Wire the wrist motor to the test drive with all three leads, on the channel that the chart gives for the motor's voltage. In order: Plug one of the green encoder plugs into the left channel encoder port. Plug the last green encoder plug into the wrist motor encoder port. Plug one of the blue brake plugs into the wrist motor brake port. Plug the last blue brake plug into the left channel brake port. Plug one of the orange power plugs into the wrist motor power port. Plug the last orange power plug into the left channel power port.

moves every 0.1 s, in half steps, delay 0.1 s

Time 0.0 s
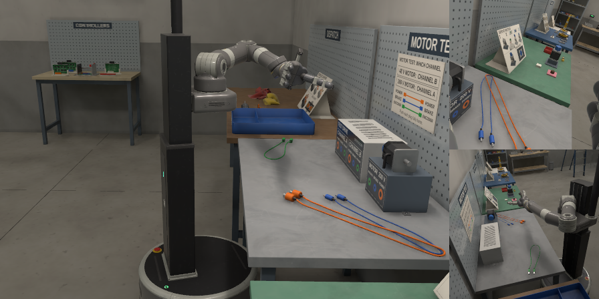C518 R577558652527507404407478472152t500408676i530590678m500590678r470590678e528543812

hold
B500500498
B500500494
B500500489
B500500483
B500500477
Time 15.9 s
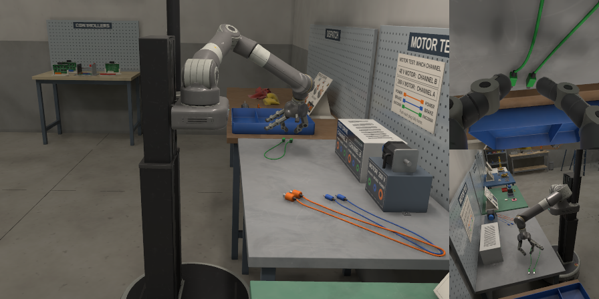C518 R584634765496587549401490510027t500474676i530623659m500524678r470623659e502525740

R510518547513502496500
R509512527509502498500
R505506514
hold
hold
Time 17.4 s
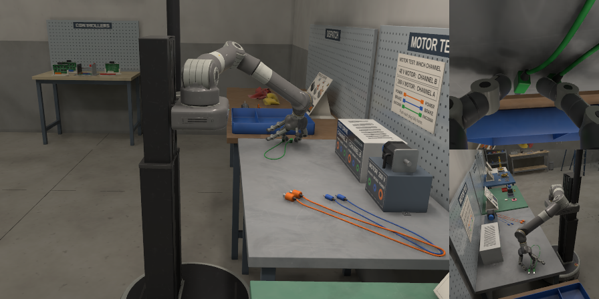C518 R589651786497582557401492506027t500474676i530623659m500524678r470623659e507542743

R500502506
hold
R499502501500498500500
hold
hold
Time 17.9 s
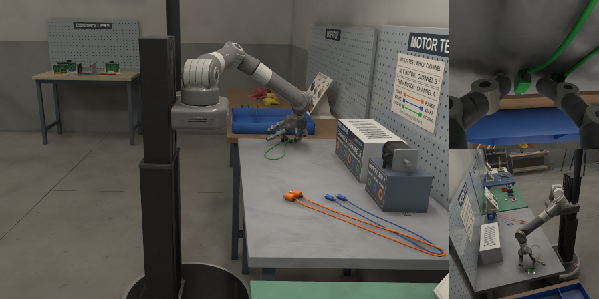C518 R589652787497582557401492506027t500474676i530623659m500524678r470623659e507543743

hold
Rt500505500i500502498m500495500r500502498
hold
Rt500506500m500494500
Rt500505500m500494500
Rt500505500m500494500
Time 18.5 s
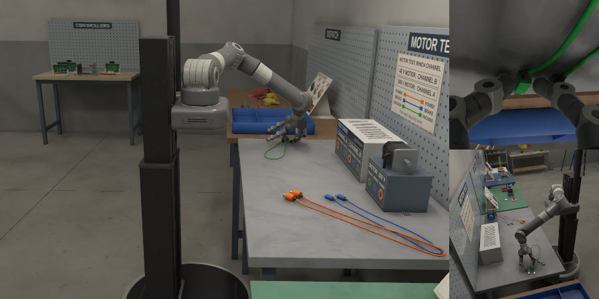C518 R589652787497582557400492506018t500478676i530622659m500519678r470622659e507543743

Rt500505500m500494500
Rt500505498i500502498m500492497r500502498
Rt500514494i500499501m500478489r500499501
Rt500523489i500496504m500465480r500496504
R501500499t500520491i500492506m500471485r500492506
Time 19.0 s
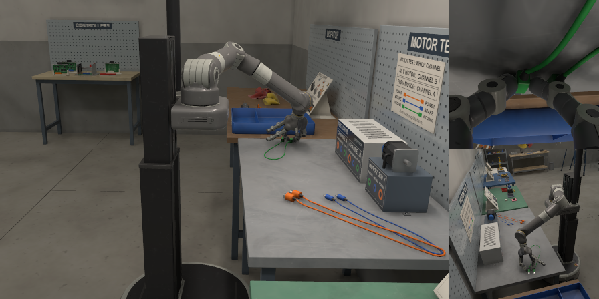C518 R589652787497582557400492506010t500481676i530621660m500515678r470621660e507543743

Rt500514494i500491507m500480491r500491507
Rt500511496i500492506m500484493r500492506
Ri500492505r500492505
Ri500495503r500495503
Ri500496503r500496503
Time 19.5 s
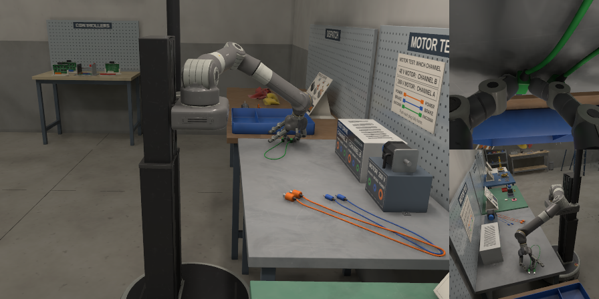C518 R589652787497582557401492506009t500482676i530609669m500514678r470609669e507543743

Rt500491500i500508494m500487495r500508494
Rt500487499i500512491m500485494r500512491
Rt500488498i500510493r500506496
Rt500488498i500512490m500490495r500506496
Rt500494498i500509492m500492496r500506496
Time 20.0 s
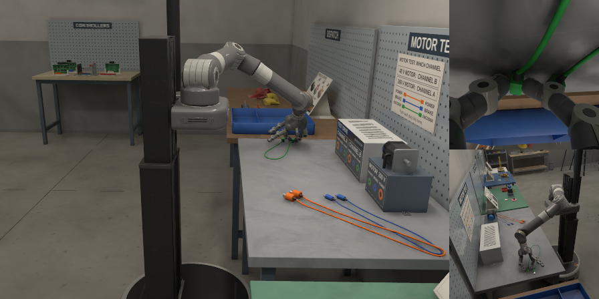C518 R589652787497582557400492506012t500470675i530617664m500506675r470613667e507543743

Rt500502500m500492496r500505495
Rt500511501m500492496r500506495
hold
R497500500m500492495r500507494
Rm500489494
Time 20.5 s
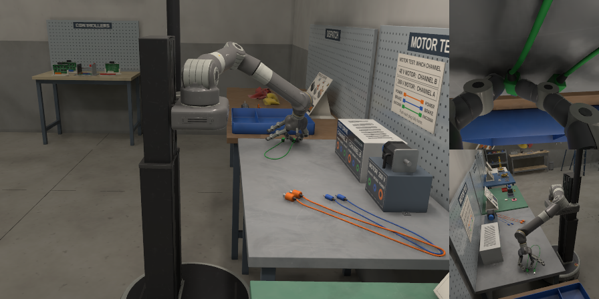C518 R589652787497582557400492506010t500467676i530626656m500501672r470622660e507543743

Rm500488493
R499502501m500487493
hold
R499498501m500487492
R499476499
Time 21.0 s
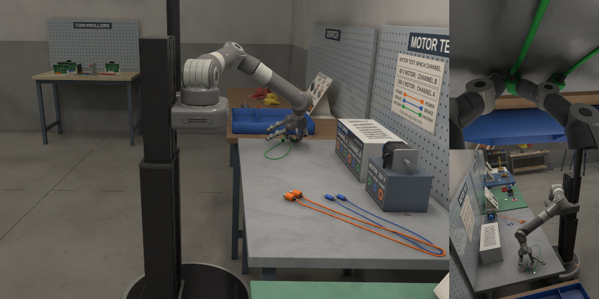C518 R589652787497582557400492506010t500467677i530626656m500501672r470626656e507543743

R500452492500506503500e489468499
R504444469499520514500e493460495
R510454442497534524500e508462490
R518472427500542530500e518468487
R517488423501544531500e528482486
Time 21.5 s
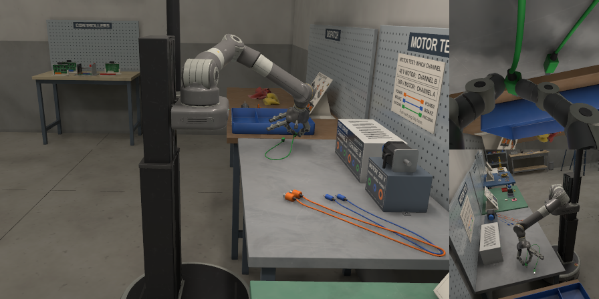C518 R590640778498582557405480525010t500467677i530626656m500500672r470626656e506535742

R514496423504544531500e533484483
R514496423508544530500e539486481
R513496421511544530500e542488478
R513498419514544530500e545488475
R514498420517544528500e550488471
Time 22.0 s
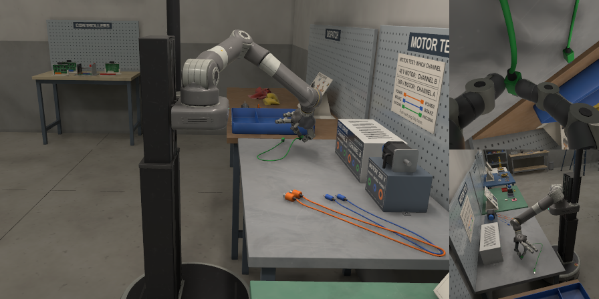C518 R594639757500577564434452558010t500467677i530626656m500500672r470626656e515530737

R513496421520542525500e553490469
R511496420523542522500e553492466
R513498419524542521500e557496462
R513498419527542518500e559500458
R513498419529542514500e560504454
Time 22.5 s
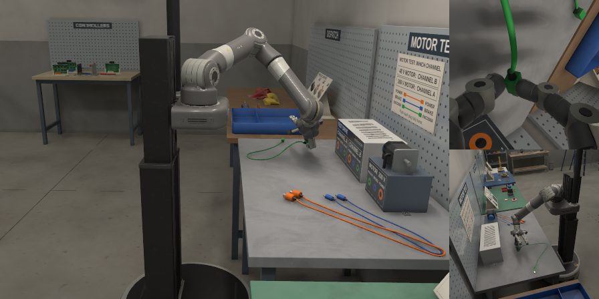C518 R598638734514563576475428565010t500467677i530626656m500500672r470626656e529528728

R511498417530542513500e562508449
R513498419532542509500e564510445
R514500420534542505500e562520444
R518504424531542502500e557530446
R524512443526534498500e546534456
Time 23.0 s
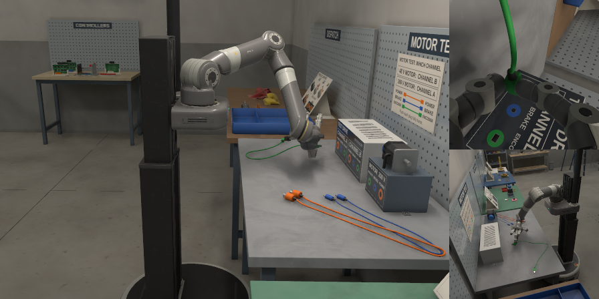C518 R603637712542541581505410544010t500467677i530626656m500500672r470626656e546530714

R530516468520526498500e534536466
R529518485513516499500e521530481
R523514496507510499500e510522491
R513508499503506497500e504514496
R506504500e501506499
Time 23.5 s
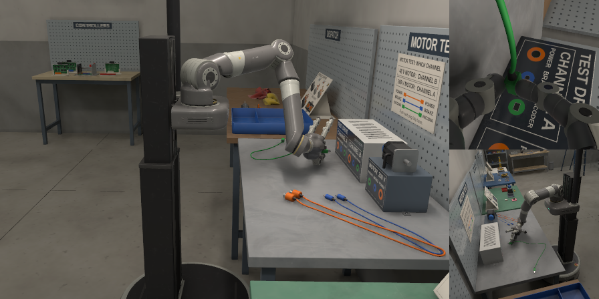C518 R610641705557529576510405529010t500467677i530626656m500500672r470626656e555538706

R503502500e500502500
Re500500500
hold
hold
R523502498498500504500
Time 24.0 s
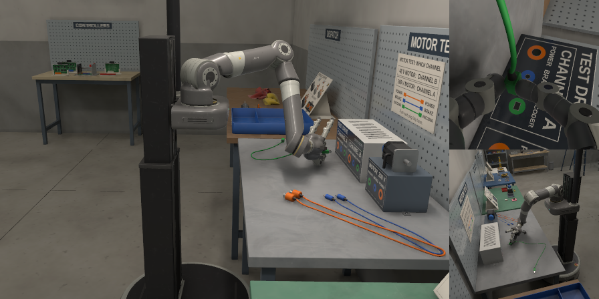C518 R611641705558529576510405529010t500467677i530626656m500500672r470626656e555539706

R547502495497498506500e505500493
R550500495498498504500e505504493
R540502496498500504500e505504493
R530500497e505504493
R523502498499500501500e503504497
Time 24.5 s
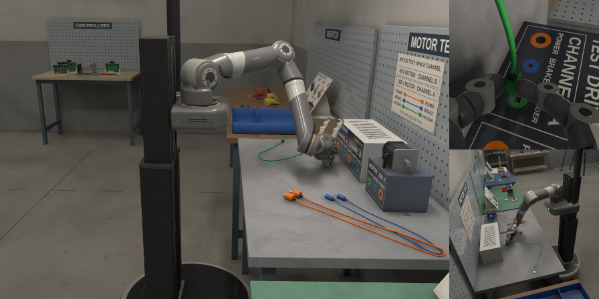C518 R621642705556532576513406530010t500467677i530626656m500500672r470626656e556540704

R518502500e501504499
R516500499
R513498499
R513498499
R513500499
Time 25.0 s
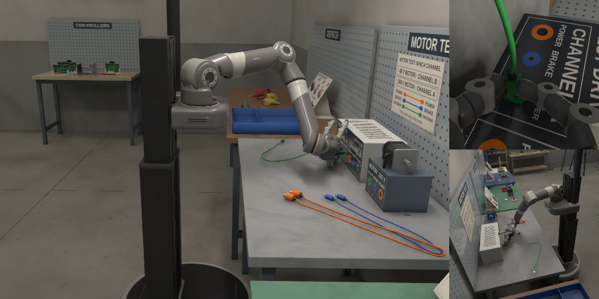C518 R626642704556533576514406531010t500467677i530626656m500500672r470626656e557540703

R514500498
R519498497
R520498498
hold
hold
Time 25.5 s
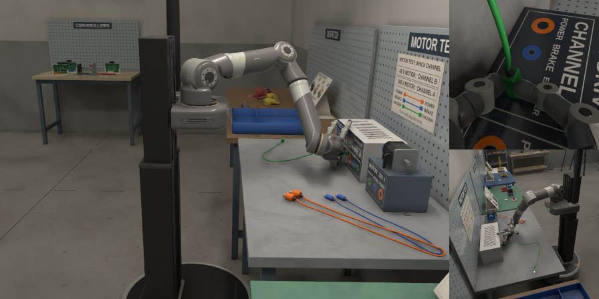C518 R629642704556533576514406531009t500467677i530626656m500499670r470626655e558541702

R506500503
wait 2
R507498502
R508498503
R510498505
R512496505e498506504
R510498505
R504498504
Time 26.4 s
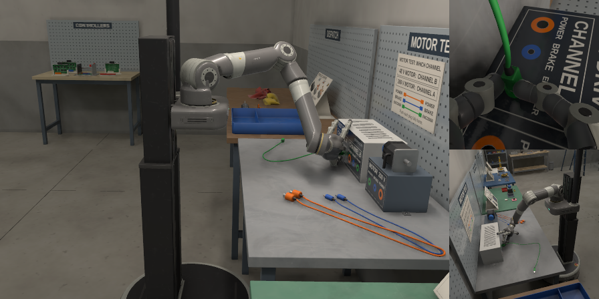C518 R629642704556533576514406531008t500466677i530626656m500498670r470626655e558541702

Rm500489494
Rm500489493
Rm500488493r500499501
Rr500499500
Rt500507498m500491494r500501499
R501500501t500503499m500497498r500501499
R499500501500500500500t500499500m500501500r500501500
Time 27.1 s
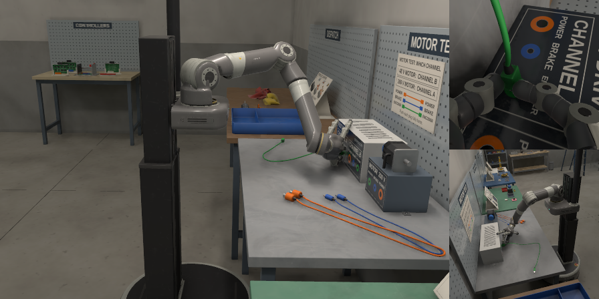C518 R630641704556533576514406531009t500466677i530626656m500498669r470627655e558541702

R497502503493500498500t500498500m500503501e497482500
R496502504482500495500t500497500m500504501e494464497
R493504507468498491500t500496500m500504501r500501499e482452510
R490508507457498491500t500495499i500499501m500525505r500502498e471440521
R488508508451498490500t500499499m500531506r500499500e468432515
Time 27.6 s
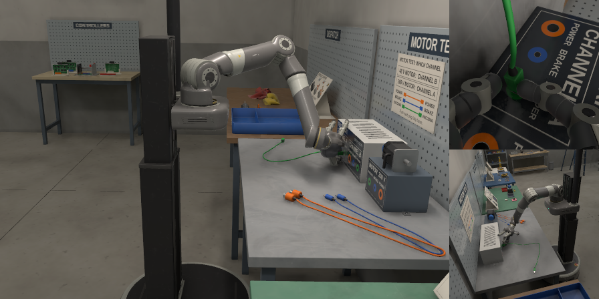C518 R629642705557543570509412547018t500462677i530626656m500504671r470626655e556534703

R490508507450498489500t500503499m500528506e467432511
R494504503450498489500t500506499m500512503e462436515
R496502504451498490500m500502501r500502498e459444521
R497498506451498490500t500504500r500503497
R497500506450500489500r500503497
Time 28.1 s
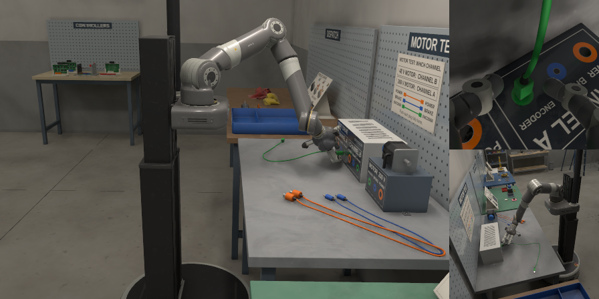C518 R627645706562564546498442582043t500465676i530625657m500532678r470620661e547517707

R497500508451500488500
R495500507451498488500r500503497
R498500504450498489500r500503497
R500498506451500488500r500506495e411544580
R498498507464500490500
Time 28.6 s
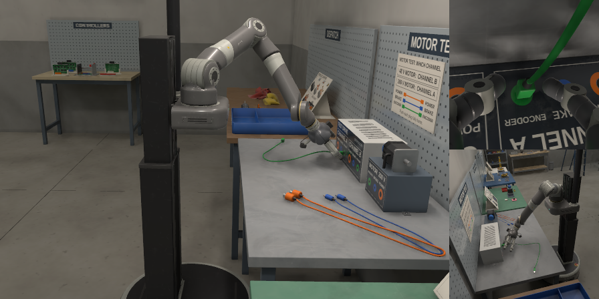C518 R626645706568571516492485599040t500467676i530625657m500531678r470618663e528517725

R498498507479500492500r500507493e448542544
Rr500503497
Rr500502498
hold
Rr500504496
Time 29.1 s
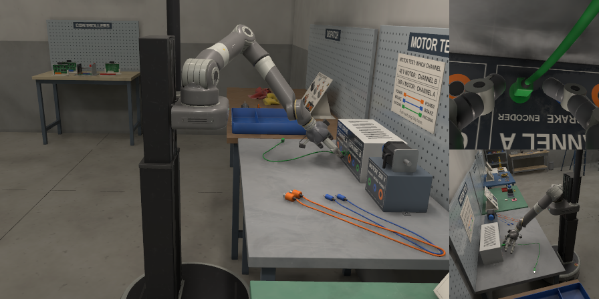C518 R626645707572570507491499600040t500467676i530625657m500531678r470622660e517525734

Rt500505500m500497501r500503497
R500500503t500506500m500496501
R500502503499500501500m500496500
Rt500506500m500494500r500503497
Rt500505500m500494500
Rt500505500m500495500
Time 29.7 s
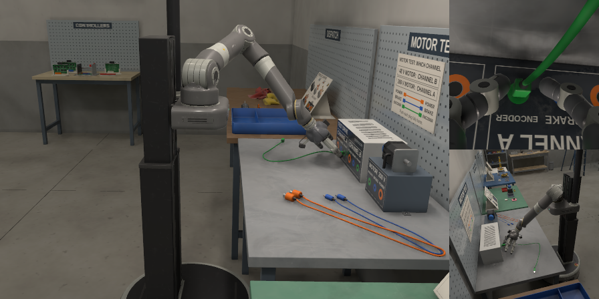C518 R626645707571570506491500600030t500473676i530625657m500526678r470621660e517525735

Rt500505500m500494500
Rt500505500m500494500
Rt500505500m500495500
R503496497501496507500t500500499m500494500
R506494497501490513500t500505498i500499501m500492497
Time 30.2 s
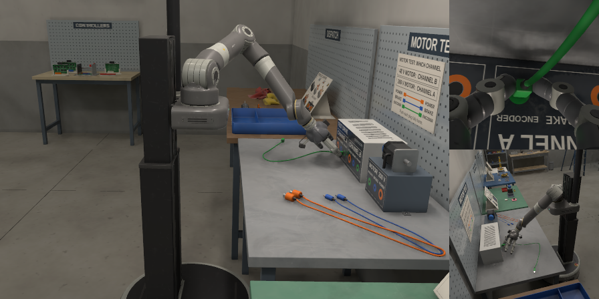C518 R626645707571570506491500600016t500479676i530625657m500518679r470621661e517525735

R510494496501492510500t500515494i500494505m500478490r500501499
R513496499t500525489i500493506m500466481r500497503
R517498504t500526488i500492506m500463479r500493505e512500492
R521500500t500526488i500492506r500493506e512504495
R523498501i500492506r500492505e510500493
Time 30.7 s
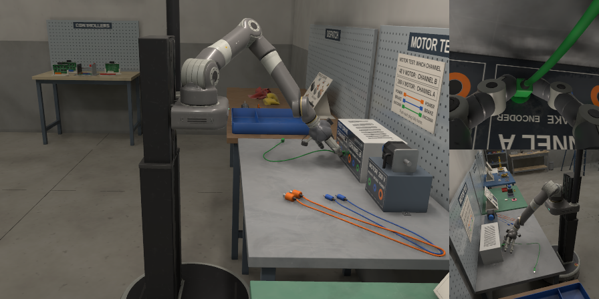C518 R627644707566575509487499599011t500481675i530618662m500516677r470617664e524518728

R521498503i500492505r500492505e510502493
R515498502i500492505r500492505e506502497
Ri500492505r500492505e506502497
Ri500492505r500492504
Ri500492505
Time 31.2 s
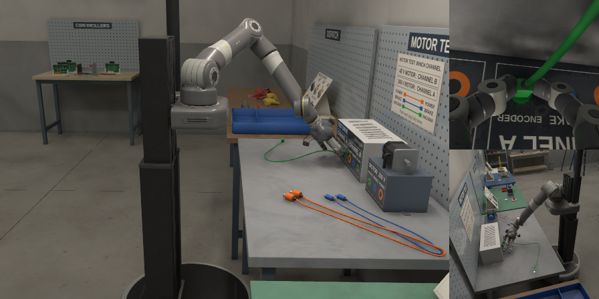C518 R629644707566575509487499599011t500482675i530606670m500516678r470604672e525518727

R513498502i500492504r500496502
R504498502r500495502
R499498501
R499498501i500498501m500462479
R497498503
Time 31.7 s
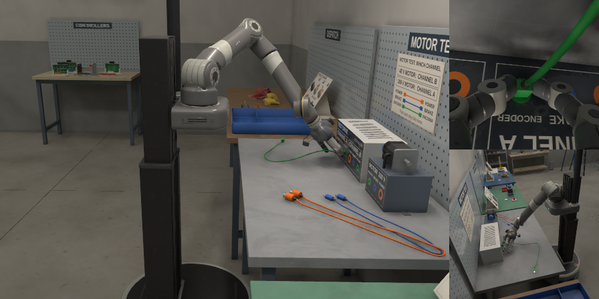C518 R629644707566574509487499599011t500482675i530596676m500516678r470596676e524518728

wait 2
Rt500513495m500480491
Rt500501500m500499500
Rt500499500m500501500
Rt500498500m500502500
Rt500497499m500503499
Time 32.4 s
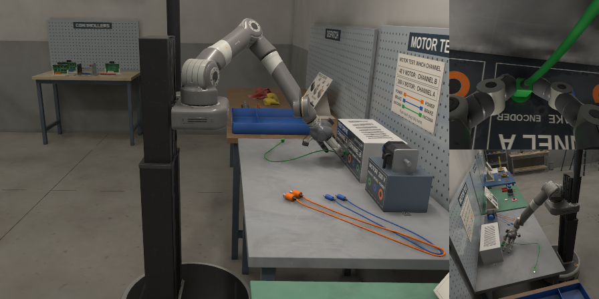C518 R628644707566574510487499599015t500479676i530595676m500518678r470595676e524518728

Rt500495499i500509496m500506499r500509496
Rt500495500i500517491m500505500r500517491
R500500497t500496500i500518489r500517490
Rt500499501i500514490r500516489
R500498497i500513490m500501500r500514489
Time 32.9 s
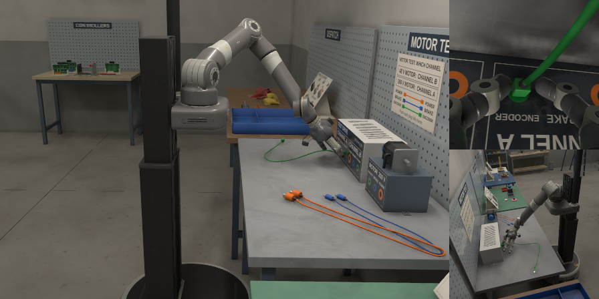C518 R628644707566574510487499599026t500474675i530609669m500523678r470609669e524518728

R499498499i500511492r500511492
R497498500r500507495
R497498500i500503497
Rr500501499
R500498500i500503497
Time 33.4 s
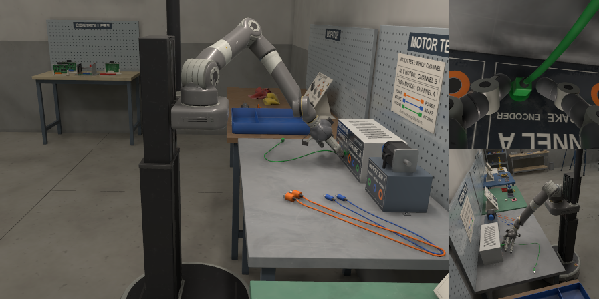C518 R628644707566574510487499599027t500474676i530622659m500524678r470624657e523518728

Ri500505496
hold
R494486500i500503497r500502498
R484462501
R464446508500496500500
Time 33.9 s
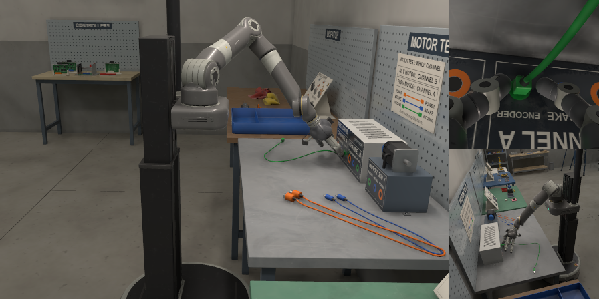C518 R627643707566574510487499599027t500474676i530625657m500524678r470623659e523516728

R437446519500490503500r500503497e445440496
R427462542500478503500e448448496
R436484566501462504500e471464491
R448502582501450507500
R453508591501446507500
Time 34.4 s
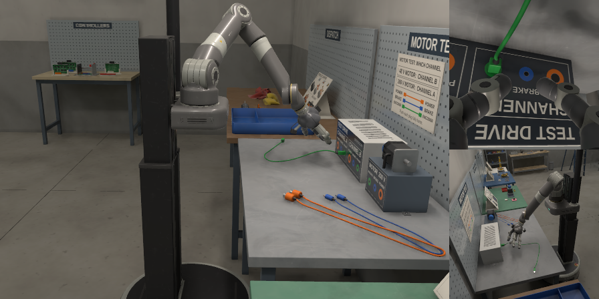C518 R612631716562575521470498595027t500474676i530625657m500524678r470622659e512502726

R453508591500446506500
R453506594500444506500
R454508595501444507500e519494485
R454508595500444508500e519502491
R454508595498446507500e519506494
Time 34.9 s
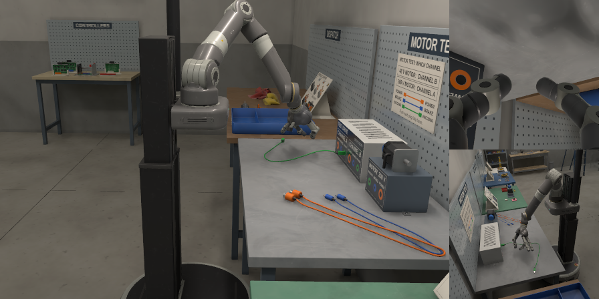C518 R598633742540579547427496568027t500474676i530625657m500524678r470622659e514499722

R454510595500448506500e518512500
R456514594498450507500e517520507
R457516593498452507500e514526512
R460514584498460504500
R467512568498470504500
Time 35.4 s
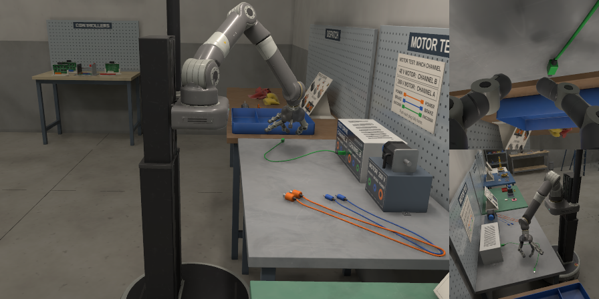C518 R585637769509581558404493526027t500474676i530625657m500524678r470622659e517503723

R476508548500478503500
R486506529500486500500
R492502515
R495500507501498501500
hold
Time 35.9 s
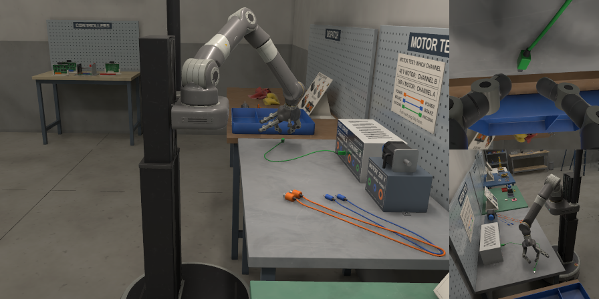C518 R578639780498582557401492508027t500474676i530625657m500524678r470622659e517507726

hold
hold
R492516500500502500500
R489536502
R494548514501502499500
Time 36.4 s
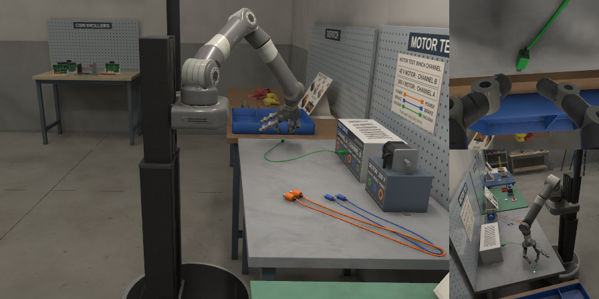C518 R578640781497582557401491508027t500474676i530625657m500524678r470622659e518508726

R502550523
R503538521
R502522520e496526514
R502510517
R501506513
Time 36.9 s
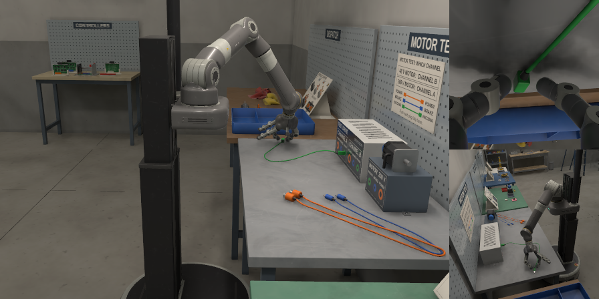C518 R577651786498582558401491509027t500474676i530625657m500524678r470622659e519517730

R501502507
R500502503
hold
R499502501
hold
Rt500500499
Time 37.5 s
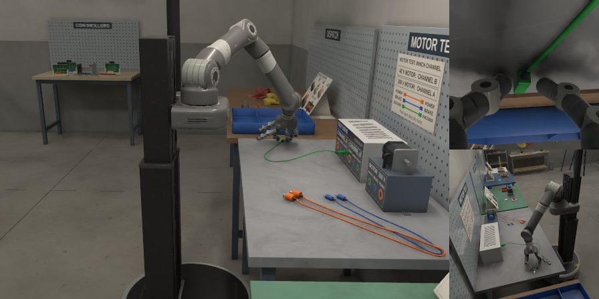C518 R577652788498582558401492509026t500474676i530625657m500524678r470622659e519518731

Rt500505499m500497500r500502498
Rt500505500m500496500
Rm500496500
R500500500t500504500m500496500r500503497
Rt500505500m500496500
Rt500505500m500496500
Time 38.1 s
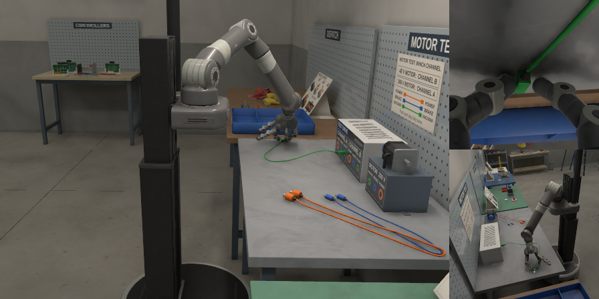C518 R577652788498582558401492509016t500479676i530625657m500519678r470621660e519519731

Rt500505500m500496500
R501500499t500504499i500499501m500494498
Rt500513494i500494505m500479490r500500499
Rt500517492i500493506m500472486r500496503
Rt500512495i500492506m500481492r500492506
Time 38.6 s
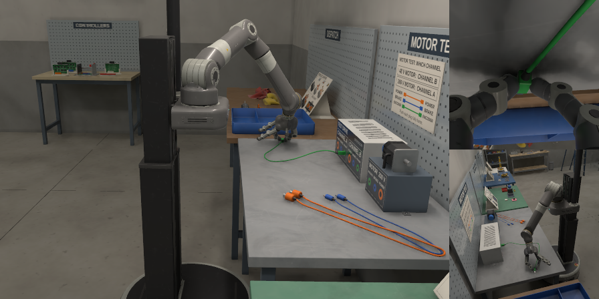C518 R577652788498582558401492509009t500483676i530622659m500516677r470619662e519519731

Rt500511496i500492506m500483494r500494505
Ri500492506r500496503
Ri500492505
Ri500492505r500499501
Rt500491500i500509494m500488496r500506496
